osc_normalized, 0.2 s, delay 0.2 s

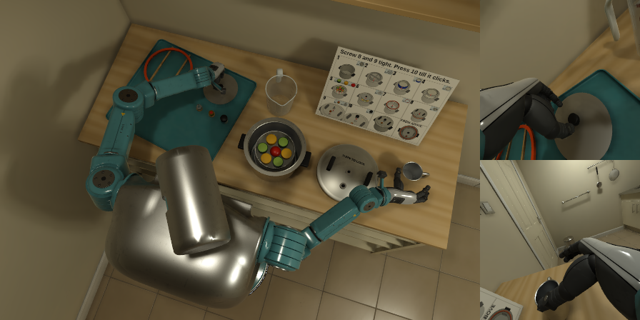R 422 -603 156, 84 -29 -45, -33 -94 0, 92, tips 15 -7 124, 21 101 125, 4 100 125. L 628 182 66, 0 0 -100, -100 0 0, 26, tips 15 -18 124, 15 -76 126, 7 -43 74. Base. Camera -42 -202 1395, 27 14 -95, 32 -95 -5

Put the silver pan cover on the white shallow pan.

[0.000, 0.000, 0.000, 0.000, 0.000, 0.000, -0.94, 0.000, 0.000, 0.000, 0.000, 0.000, 0.000, 0.000, 0.000, 0.000, 0.000, -0.002, -0.061, 0.000, 0.000, 0.000, 0.45, 0.000, 0.000, 0.000, 0.000, 0.000, 0.000, 0.000, 0.000, 0.000, 0.000, 0.000, 0.000]
